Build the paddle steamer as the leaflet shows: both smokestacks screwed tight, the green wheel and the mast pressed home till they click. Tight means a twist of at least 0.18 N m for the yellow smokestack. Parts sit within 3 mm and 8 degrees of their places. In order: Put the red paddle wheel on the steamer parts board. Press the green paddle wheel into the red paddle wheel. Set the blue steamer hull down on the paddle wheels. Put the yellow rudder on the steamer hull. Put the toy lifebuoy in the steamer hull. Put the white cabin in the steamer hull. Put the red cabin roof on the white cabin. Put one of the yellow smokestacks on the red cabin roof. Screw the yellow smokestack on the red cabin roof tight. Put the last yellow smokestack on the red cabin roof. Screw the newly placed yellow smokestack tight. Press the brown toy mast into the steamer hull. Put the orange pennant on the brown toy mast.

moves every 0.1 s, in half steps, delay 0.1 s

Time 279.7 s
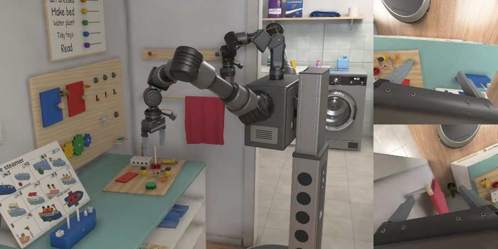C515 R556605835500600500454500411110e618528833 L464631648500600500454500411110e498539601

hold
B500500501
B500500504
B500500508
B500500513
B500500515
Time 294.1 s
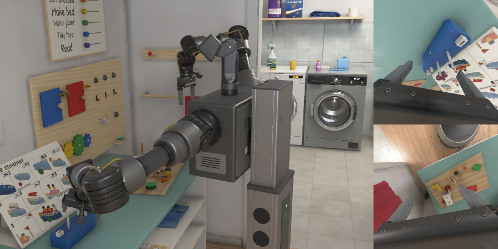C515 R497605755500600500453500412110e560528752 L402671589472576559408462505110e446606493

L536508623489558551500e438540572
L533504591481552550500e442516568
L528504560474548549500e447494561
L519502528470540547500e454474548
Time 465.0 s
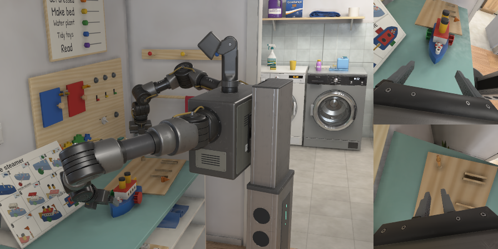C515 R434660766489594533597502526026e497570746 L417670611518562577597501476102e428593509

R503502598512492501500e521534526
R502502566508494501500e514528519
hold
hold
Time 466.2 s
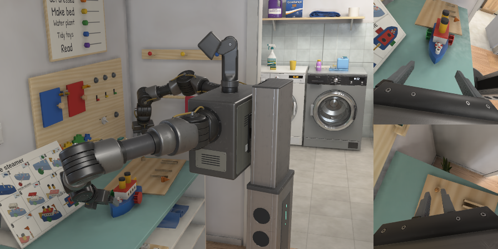C515 R434665786487591540595500531026e499581750 L417670611518562577597501476102e428593509

R499528512
R499512506
hold
hold
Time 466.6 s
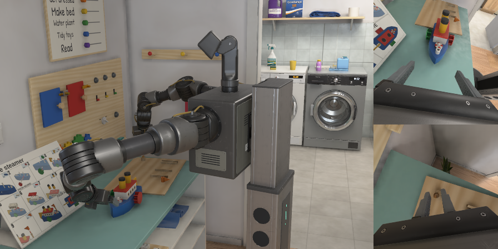C515 R434672790487591540595500531026e498587750 L417670611518562577597501476102e428592509

R500500500500500502474
hold
hold
hold
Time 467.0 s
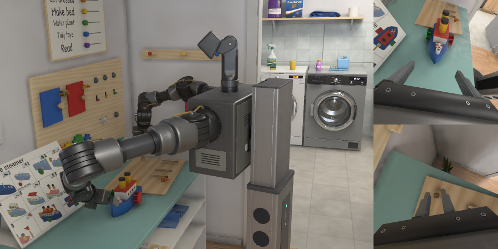C515 R434672790486591540595500531020e498587750 L417670611518562577597500476102e428592509

hold
hold
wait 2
R500464500
R500430496
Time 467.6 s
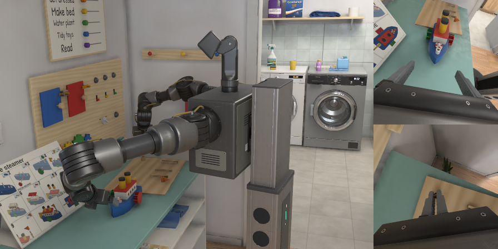C515 R434672790486591540595500531006e498587750 L417670611518562577597501476102e428592509

R498410474500494500500
R497418444500488498500
R492426418500480498500
R491434404500478500500
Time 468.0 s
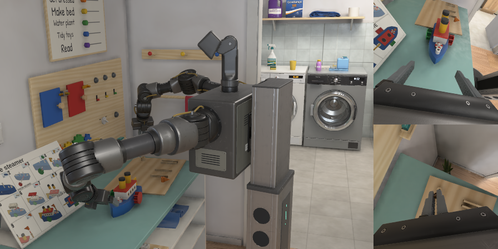C515 R433660787485590540594501534006e501577752 L417670611518561577597501476102e428592509

R490438396498474500500
R492440394498474500500e505444487
R492440394498474498500
R490442390500474498500e493436469
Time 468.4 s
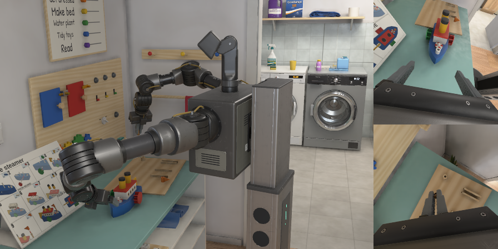C515 R432647769479590537588501548006e503566751 L417670611518561577597500476102e428593509

R490448388500474498500e489442465
R489458385500474500500e484448461
R491468382498474500500e484450455
R491476380498474500500e479456452
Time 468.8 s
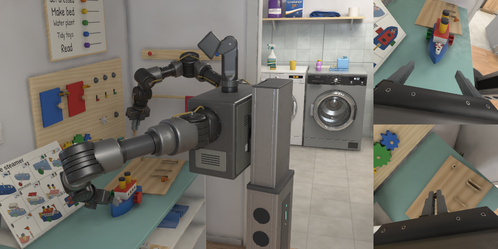C515 R430637748474591533579500562006e502556745 L417670611518561577597500476102e428593509

R491486378500474500500e473470450
R491494378500474500500e467484453
R489500379500474500500e465490449
R491500380498474500500e465492447
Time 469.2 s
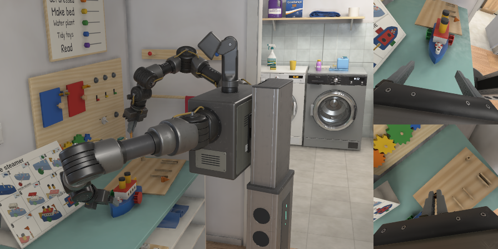C515 R428633725468590528567500575006e497549736 L417670611518561577597501476102e428593509

R490500376498474500500e464494441
R491498378500474500500e466494439
R491500378500474500500e463496431
R491500380500476500500e468496433
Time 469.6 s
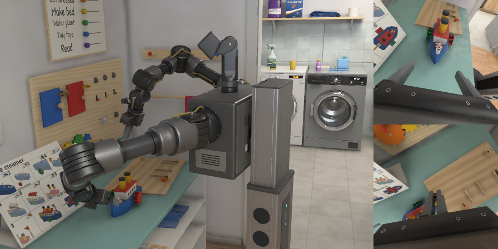C515 R426632698463590521551500586006e490547725 L417670611518562577597500476102e428593509

R491500378498476500500e469496431
R493500380498474500500
R493498378500474500500
R493500378500474500500
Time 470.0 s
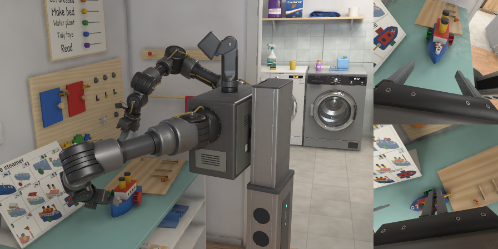C515 R425633678461591516538501592006e484547711 L417670611518562577597500476102e428593509

R490502376500474500500
R491508380498474500500
R494530390498472500500
R495556402500472500500
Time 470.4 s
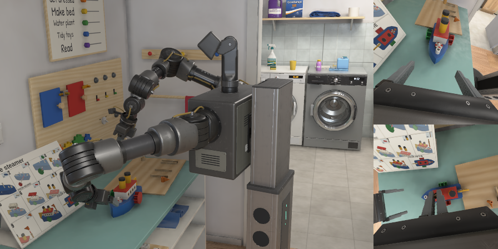C515 R423633651459591508519500598006e479548695 L417670610518561577597500476102e428593509

R495584424500472500500
R497596444500476502500
R499590468498484502500
R501572486498492502500
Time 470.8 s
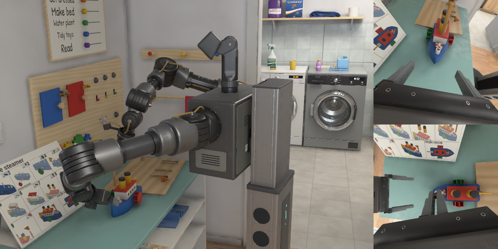C515 R422644636458591501503500600006e474558685 L417670610518561577597501476102e428593509

R500542498
R500516502500498500500
hold
hold
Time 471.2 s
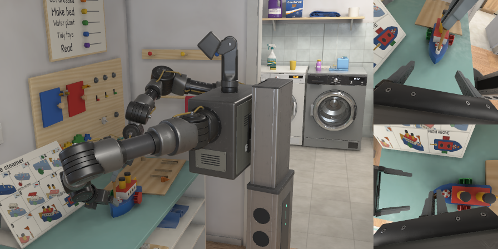C515 R422657633457590498498501600006e472566685 L417670611518562577597501476102e428593509

R500500500
R500502500
R500506502
R500510502
R500512502
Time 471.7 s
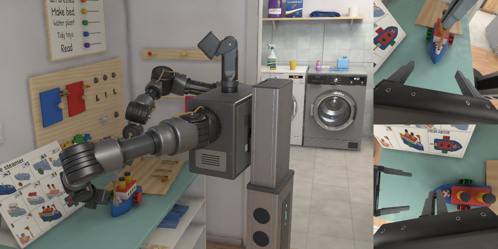C515 R422657633458591498497501600006e472566685 L417670611518561577597500476102e428593509

R500512500
R500510500e497518506
R502512500e495526509
R502512502e495526511
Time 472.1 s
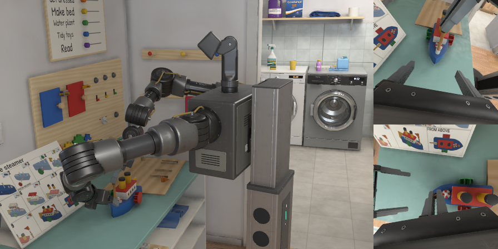C515 R422659633458591498497501600006e471568685 L417670611518561577597500476102e428593509

R500512502e497520506
R500510500
R500512500
R500512500
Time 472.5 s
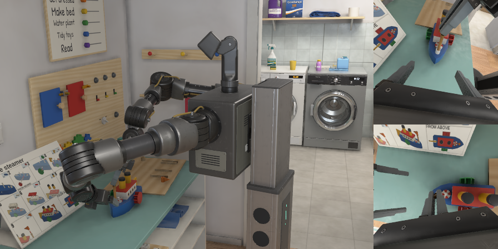C515 R422661634458591498497501600006e470572686 L417671611518562577597500476102e428593509

R500512500
R500510500
R500514500
R500516500 L500500500
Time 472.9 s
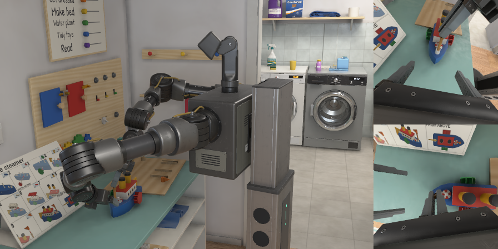C515 R422663634457590498497501600006e470573686 L417670611518561577597501476102e428593509

R500520500
R500500500
hold
hold
